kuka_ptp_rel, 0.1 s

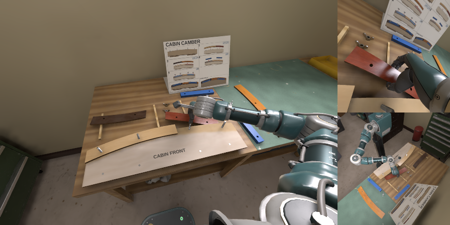R joints 58 64 -76 118 35 -72 85, 515 -228 23, 1 8 -100, 93 -36 -2, 46, tips 15 16 124, 23 77 126, 6 77 125, -10 40 63, -21 39 57. Torso joints 711. Base. Head -13 50. Camera 128 -22 568, 63 -14 -76, -23 -97 0

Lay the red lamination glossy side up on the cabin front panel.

GRIP(31.5)
SET_little({little_x -0.2, little_y 0.1, little_z -1.1})
